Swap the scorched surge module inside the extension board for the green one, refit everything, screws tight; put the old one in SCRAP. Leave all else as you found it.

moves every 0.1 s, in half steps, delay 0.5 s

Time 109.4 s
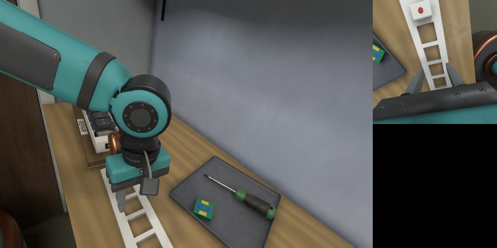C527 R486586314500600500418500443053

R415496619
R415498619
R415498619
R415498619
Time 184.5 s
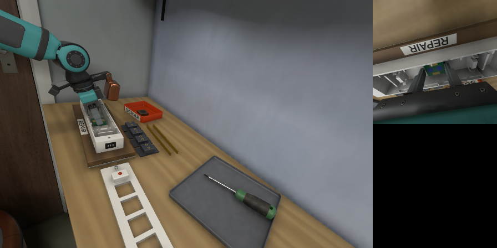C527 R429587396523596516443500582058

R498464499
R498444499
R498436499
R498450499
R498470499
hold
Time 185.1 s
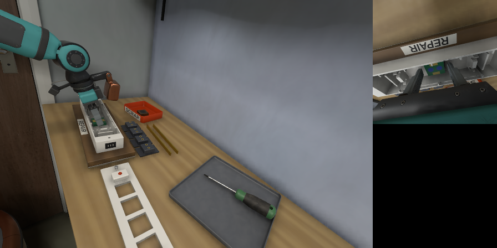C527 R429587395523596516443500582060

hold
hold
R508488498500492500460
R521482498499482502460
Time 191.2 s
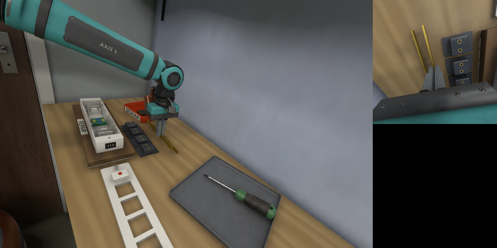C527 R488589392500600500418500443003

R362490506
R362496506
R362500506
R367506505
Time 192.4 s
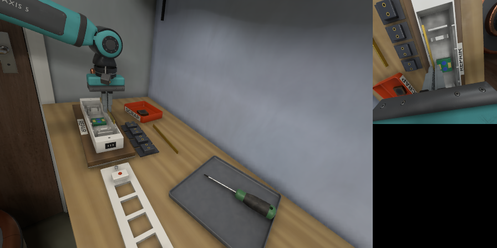C527 R436576395501600500418500443003

hold
hold
hold
R500504497
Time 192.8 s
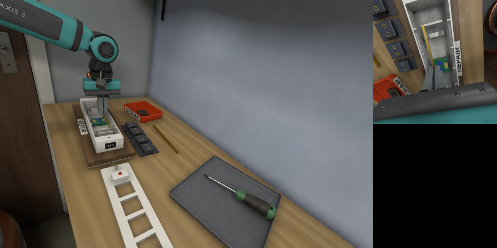C527 R434580395500600500418500443003

R498510496
R498516496
R500516497
R498514499
R498512499
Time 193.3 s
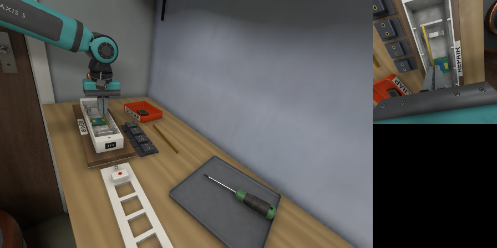C527 R434581395500600500418500443003

R498510499
R500508497
R499510497
R499514497
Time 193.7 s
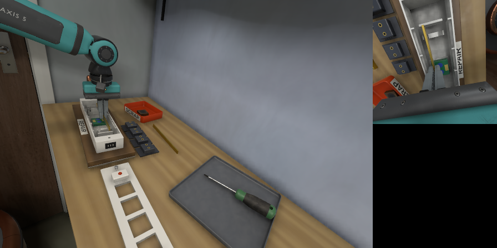C527 R434583395500600500418500443003

R499516497
R498516499
R500516497
hold
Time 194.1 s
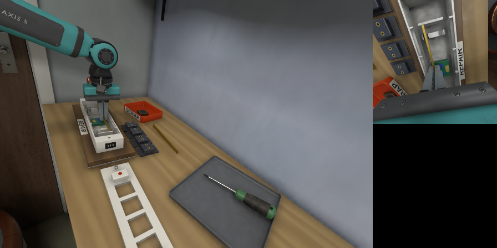C527 R434585395500600500418500443003

hold
R500508497
R498500499
hold
R497498498
hold
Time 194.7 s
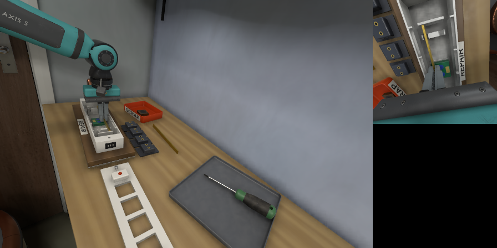C527 R434586395500600500418500443003

hold
R500498497500500500510
R500498497500500500506
R500498497
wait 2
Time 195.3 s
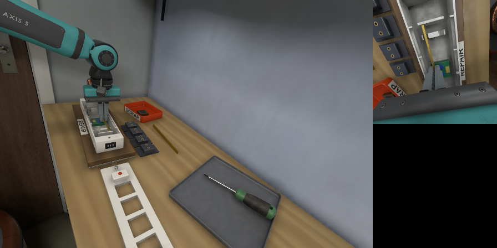C527 R434586395500600500418500443003

hold
R498492499
R498484499
R498468499
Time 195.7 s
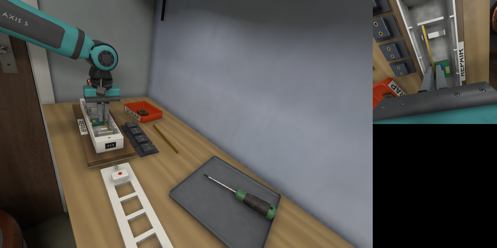C527 R434586395500600500418500443008

R504454498
R527442499
R557442498
R595454500
R624472501
R641486501
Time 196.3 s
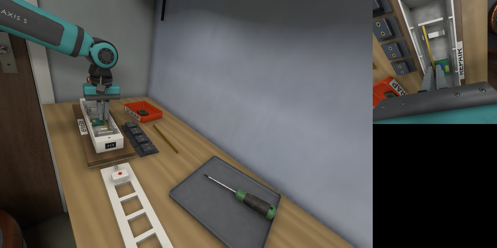C527 R434584395500600500418500443008

R648494501
R648496501
R646498500
R645508501
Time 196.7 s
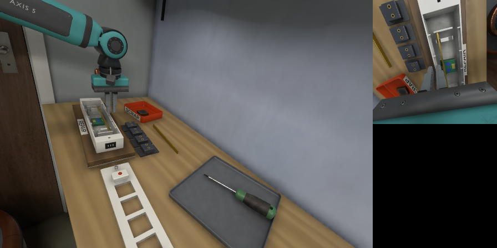C527 R443575395500600500418500443008

R641520501
R619544500
R590564500
R554570499
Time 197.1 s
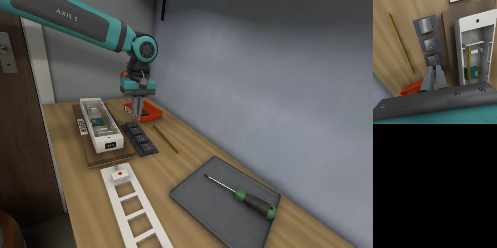C527 R465574396499600500418500443008

R527560499
R508538499
hold
hold
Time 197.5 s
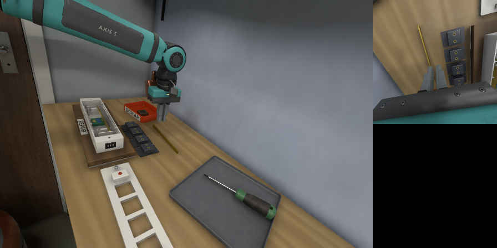C527 R488577396499600500418500443008

R498498499
hold
hold
hold
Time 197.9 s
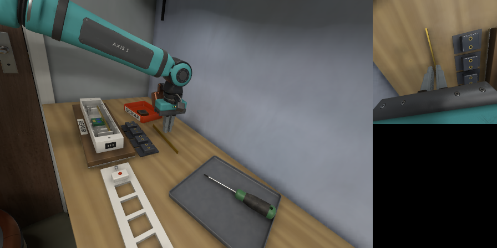C527 R495588396500600500418500443008

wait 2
R498508499
R498518499
R498526499
R498528499
R498526499
R498524499
R498520499
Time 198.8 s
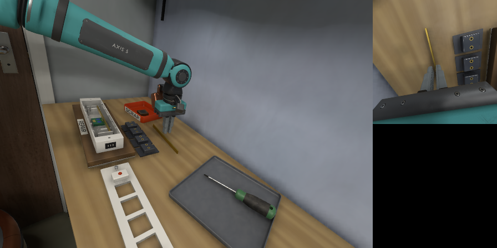C527 R495589396500600500418500443008

R498516499
R498512499
R500508500
hold
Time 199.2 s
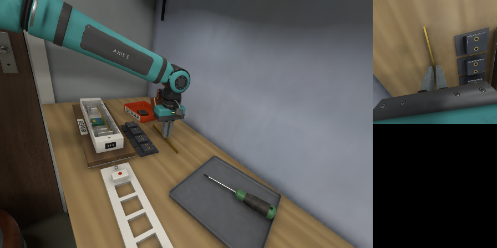C527 R495594396500600500418500443008

hold
hold
hold
R498498499500500500492
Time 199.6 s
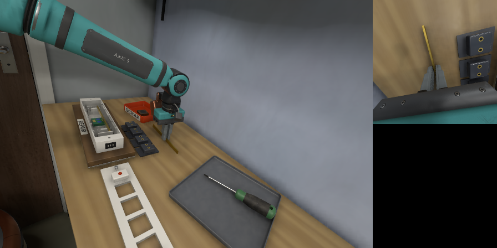C527 R495597396500600500418500443008

hold
hold
hold
hold
hold
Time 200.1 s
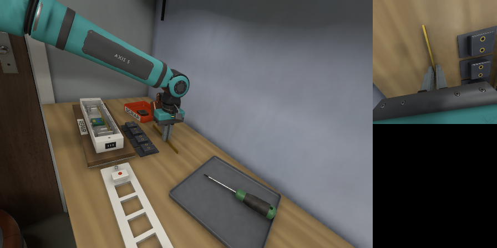C527 R495598396500600500418500443008

R500492497
R500484497
R500466497
R497448498
R494426498
R484408499
R459400496
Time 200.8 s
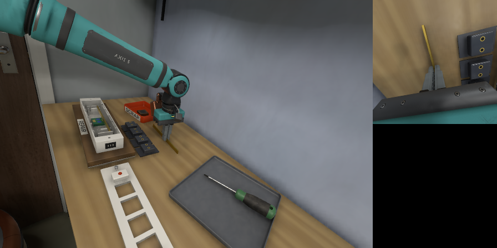C527 R495597396500600500418500443003

R429402494
R396428488
R374454488
R364478488
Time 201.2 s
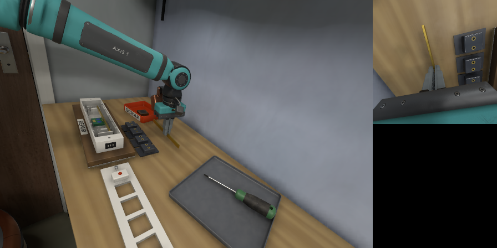C527 R495589396500600500418500443003

R362492489
R360496488
R358498487
R358498486
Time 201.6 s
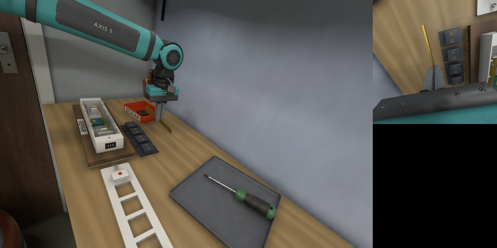C527 R483575395500600500418500443003

R360500488
R365504487
R377512487
R405522490
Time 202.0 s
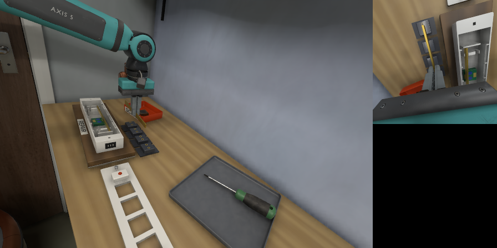C527 R461574394501600500418500443003

R437528493
R468528497
R487520498
R496510499
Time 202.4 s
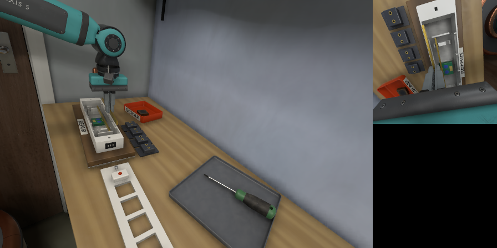C527 R438574392501600500418500443003

R498504499
hold
hold
hold
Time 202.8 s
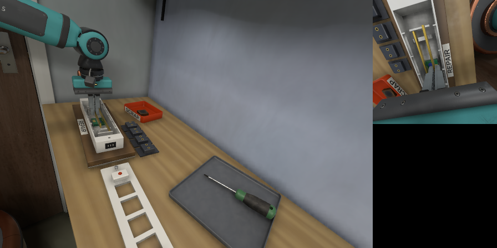C527 R428579391500600500418500443003

R497506498
R497512498
R497518498
R500518497
R501516498
R501512498
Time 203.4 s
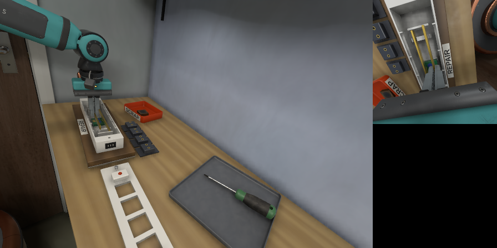C527 R428580391500600500418500443003

R498510499
R498508499
R498510499
R500514497
